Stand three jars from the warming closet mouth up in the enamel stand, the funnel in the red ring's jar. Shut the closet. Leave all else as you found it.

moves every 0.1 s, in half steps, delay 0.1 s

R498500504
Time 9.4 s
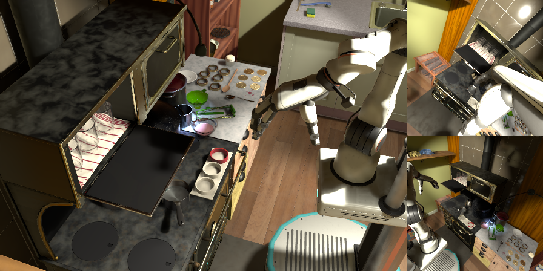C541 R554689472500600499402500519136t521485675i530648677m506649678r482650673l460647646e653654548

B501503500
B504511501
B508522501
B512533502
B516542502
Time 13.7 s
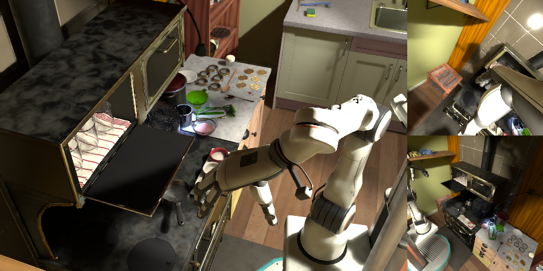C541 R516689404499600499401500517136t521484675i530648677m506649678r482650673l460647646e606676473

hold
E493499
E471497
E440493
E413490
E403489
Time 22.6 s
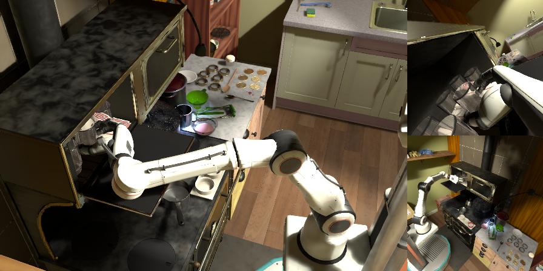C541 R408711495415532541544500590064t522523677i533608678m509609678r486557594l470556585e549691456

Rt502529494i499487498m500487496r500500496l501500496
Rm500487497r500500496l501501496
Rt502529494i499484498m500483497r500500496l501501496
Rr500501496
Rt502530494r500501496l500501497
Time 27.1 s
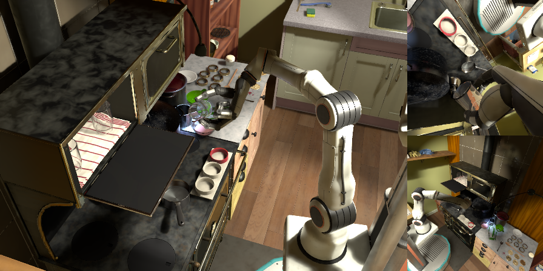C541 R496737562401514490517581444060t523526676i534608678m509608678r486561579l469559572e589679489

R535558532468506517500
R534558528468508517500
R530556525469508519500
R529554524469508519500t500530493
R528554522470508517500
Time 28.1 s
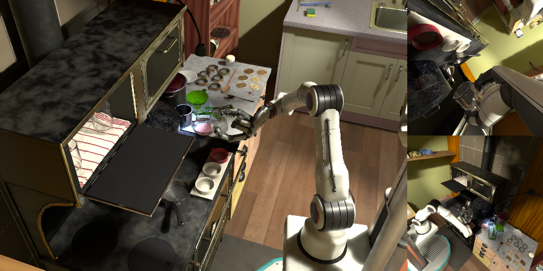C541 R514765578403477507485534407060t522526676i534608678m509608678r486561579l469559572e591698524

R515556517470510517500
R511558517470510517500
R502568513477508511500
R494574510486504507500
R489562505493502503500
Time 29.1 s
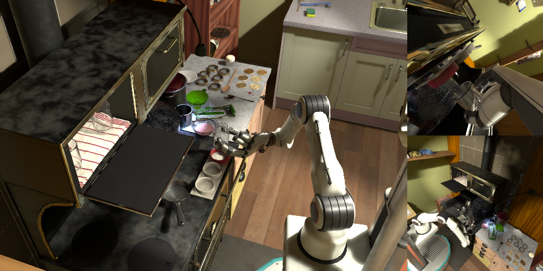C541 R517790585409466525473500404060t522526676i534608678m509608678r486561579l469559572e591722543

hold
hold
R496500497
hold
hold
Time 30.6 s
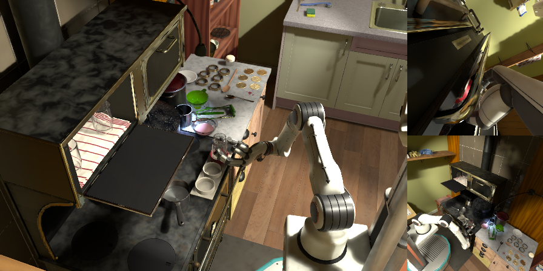C541 R516806586409467524474500403060t521526676i534607678m509608678r486561579l469559572e590734548

R499526498499500498500t501523495i499489498m499488497
R499516498t500508499i500496499m500496499
R497506499t500499500i500501500m500501500
Ri500502500
Rt501499500i500502500m500502500
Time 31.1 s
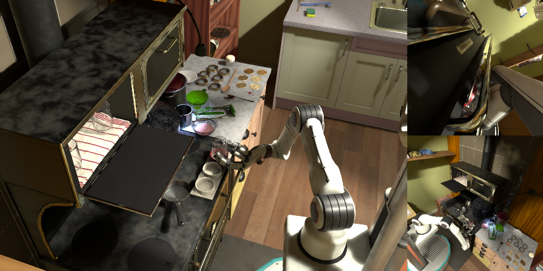C541 R516810586409467525474500403063t520524676i534608678m509610678r486561579l469559572e589738549

Rt501499500i500502500m500502500
Rt501497500i500503500m500504500
Rm500503500
Rt500497500m500501500r500499502l500499502
Rm500499500r500497509l501497508
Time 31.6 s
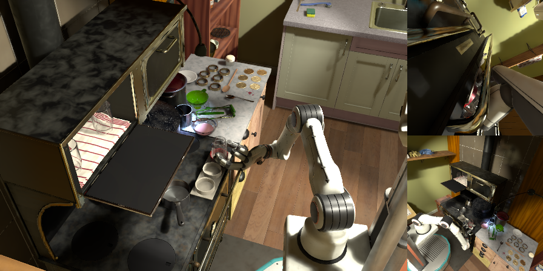C541 R516810586409468525474500403070t521521676i534612678m509614678r486561580l469559572e589738549

Rt500499500r500499507l500499506
Rm500499500r500499503l500499503
Rr500500503l501498504
R499500498
R511494495r500501504l501499504
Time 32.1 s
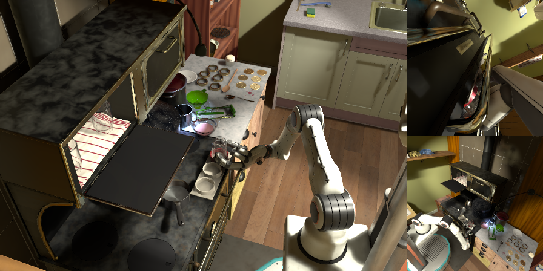C541 R516810586409468525474500403071t521520676i534612678m509613678r486558588l469555581e589738549

R525484492r500500503
R537472489l501501502
R540460487t500497500i500503500m500503500r500499502
R544442485502498499500i500504500
R543424484505498497500r500499501
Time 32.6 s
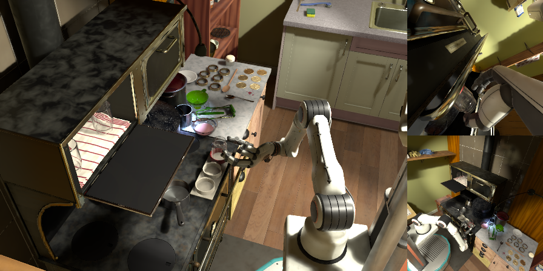C541 R525803583408468525474500404074t521519676i534614678m509614678r486558593l470556584e594731547

R516420483516494492500m500501500r500499501
R484426481527488487500
R464434482532484484500
R458440482532486483500
R458446482531486481500
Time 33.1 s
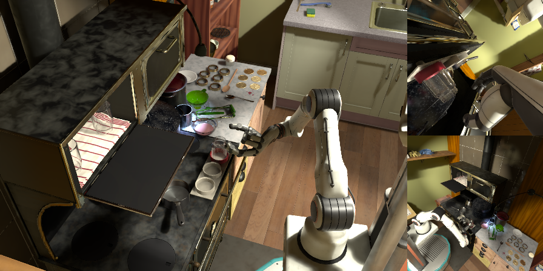C541 R524783578404475512482522404077t521517676i534616678m509616678r486557594l470556584e596710535

R457448481531486481500
R456448482531488481500
R453450481530490479500
R453450481530490479500
R454450478530490479500
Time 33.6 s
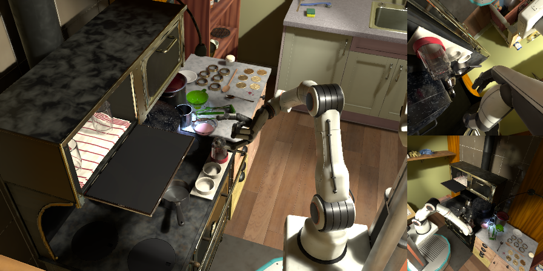C541 R512769572400493496499551414077t521517676i534616678m509616678r486557594l470556584e590694519

R453448476530490479500
R452448474530492479500
R451444473531492481500
R453444472531492481500
R454444469531494481500
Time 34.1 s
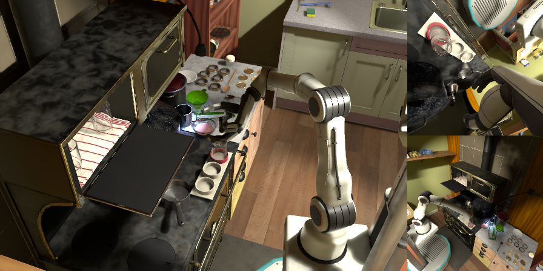C541 R500755565402514489518572433077t521517676i534616678m509616678r486557594l470556584e587684501

R454442464532494483500
R454440460532494484500
R456440459532494484500
R457438456532496484500
R459442456532496484500
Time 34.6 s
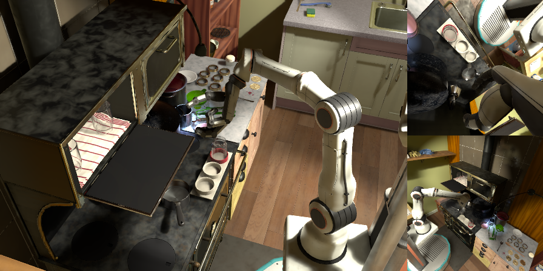C541 R488738555406533491534585460077t521517676i534616678m509616678r486557594l470556584e588678483

R461442452534494483500
R463444451535496485500
R465446450534496488500
R470452452533496486500
R472456456533496486500
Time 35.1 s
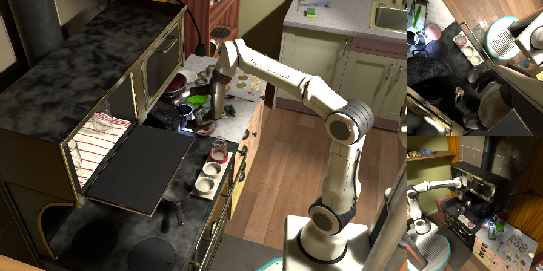C541 R479723542412548502547588490077t521517676i534616678m509616678r486557594l470556584e593676471

R472460456533496486500
R474466459534496488500
R473472462534496488500
R474474464534496488500
R474478468534498488500
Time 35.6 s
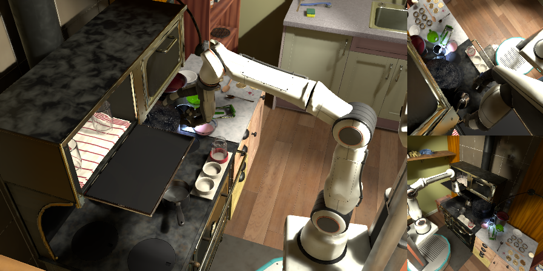C541 R472713531419556516558579521077t521517676i534616678m509616678r486557594l470556584e595676467

R474482470534498488500
R472484469534496488500
R470486470535496490500
R467488469535498490500
R466492467535498490500
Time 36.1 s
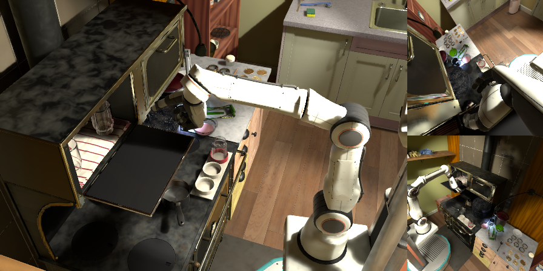C541 R466707523424557533565560546077t521517676i534616678m509616678r486557594l470556584e592676467

R464494466536496492500
R463494465537496493500
R463496460536496492500
R461498457536494492500
R459500456535492494500
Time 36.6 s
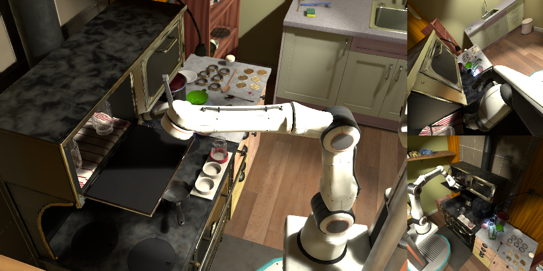C541 R457704513428549549568535565077t521517676i534616678m509616678r486557594l470556584e583677464

R457504452536492496500
R453510449535492494500
R444518454535490494500
R438524463532490493500
R433528499522494496500
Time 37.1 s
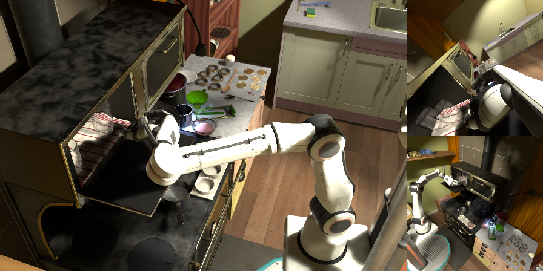C541 R444704500426535557563506577077t521517676i534616678m509616678r486557594l470556584e572680459

R433528532
R447524541
R466516530
R484508517
R495506507
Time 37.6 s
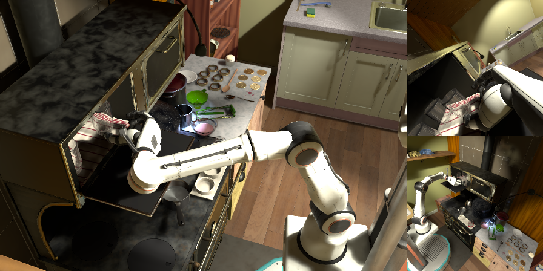C541 R431709505425532559562500579077t521517676i534616678m509616678r486557594l470556584e559685458

hold
hold
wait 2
R497504504
R498504505
R498504505
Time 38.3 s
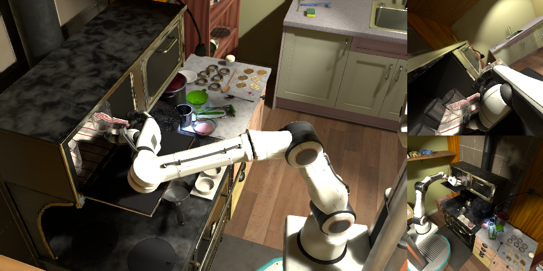C541 R431709505425532558562501579077t521517676i534616678m509616678r486557594l470556584e559685458

R497504504
hold
hold
R486504509
R474506519
R465508528501502497500
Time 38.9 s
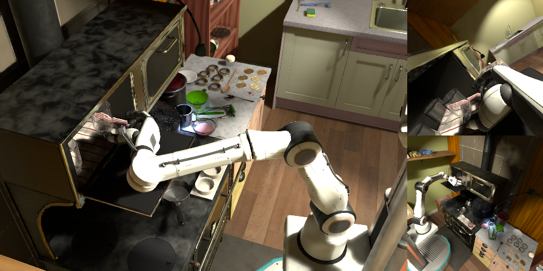C541 R429710507425532558562501579077t521517676i534616678m509616678r486557594l470556584e558685459

R461508530
R464508526
R467506525
R471504523
R471504523
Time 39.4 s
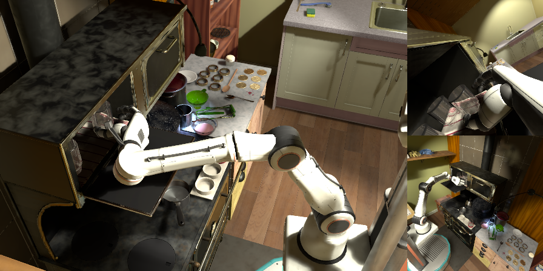C541 R420711514426533559563500578077t521517676i534616678m509616678r486557594l470556584e550690460

R474504519
R478504515
R486504509
R494502505
hold
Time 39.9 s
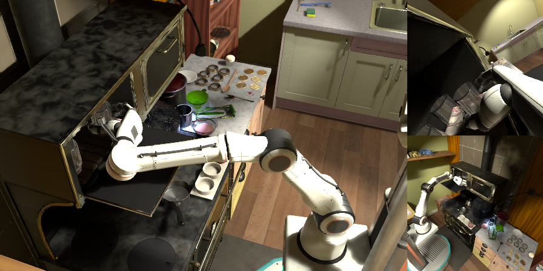C541 R415711518426532559562500578077t521517676i534616678m509616678r486557594l470556584e545694461

Rt500503500i500497500m500497500
Rt500509500i500491500m500492500
Rt500512500i500488500m500488500
Rt500501500i499500500m500501500
Rt501506499i499500500m500500499r500500498l500500499
Rt502518497i499495499m500494498r500500496l500500496
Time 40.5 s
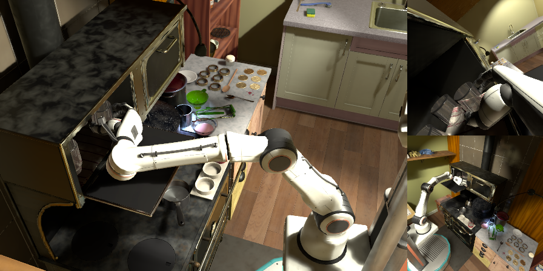C541 R415711518426532559562500578063t521523677i534608678m509608678r486557594l470556584e545694461

Rt502529494i499487498m499487497r500500496l501500496
Ri499487498r500500496l501501496
Rt502529494i499483497m499483496r500500496l501501496
Rr500500496
Ri499484498r500501496l500501497
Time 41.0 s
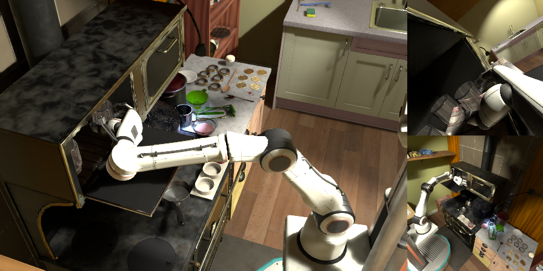C541 R415711518426532559562500578060t521527676i533608678m509609677r486557588l470557579e545694461

Rt502530494m500485497r500501496l500501497
hold
Rr499501497l500501497
hold
Rr499502498l500501498
R496504500
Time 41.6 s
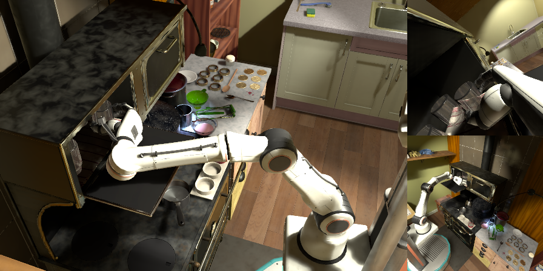C541 R415711518426532559562500578059t521526676i533607678m509608678r486559581l469559573e545694461

hold
Rr500502499
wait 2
R503490496
R511478490
R528472475
R548474461
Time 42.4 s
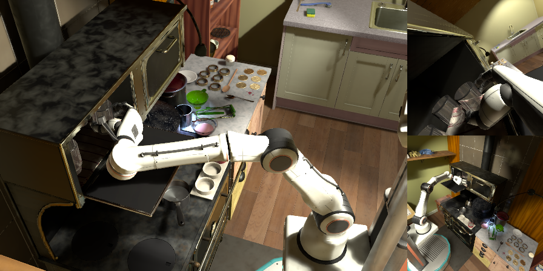C541 R416709517426532559562499578059t521526676i533607678m509608678r486561580l469559572e546693461

R564474449
R572474447496502502500
R573476471484506503500
R571480504474508506500
R561486526466508508500
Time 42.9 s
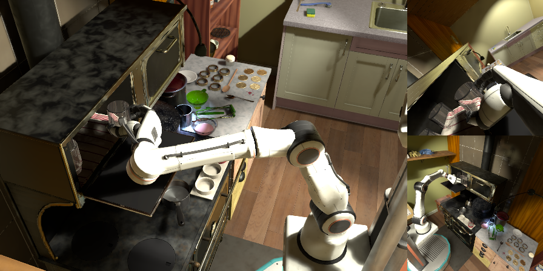C541 R434701505426534559563504577059t520526676i533607678m509608678r486561580l469559572e562684459

R553494532463506507500t504531493
R549496532463506507500
R548498530464506508500
R544498527464506508500
R543500526464506508500
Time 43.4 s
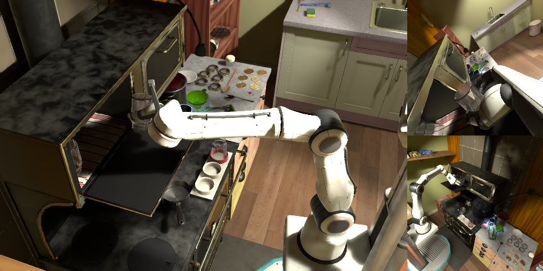C541 R450700512426545549566534567059t521526676i533607678m509608678r486561580l469559572e576678463

R540500523464504508500
R539502521464504508500
R538500519465504510500
R535500517465502510500
R533502517464502513500
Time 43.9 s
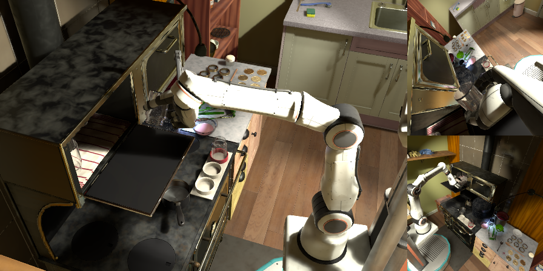C541 R461700517422552535563561548059t521527676i533607678m509608678r486561580l469559572e588676466

R531504518466502512500
R528504517466502512500
R527506518466502512500
R524508522466502512500
R523510524467502514500
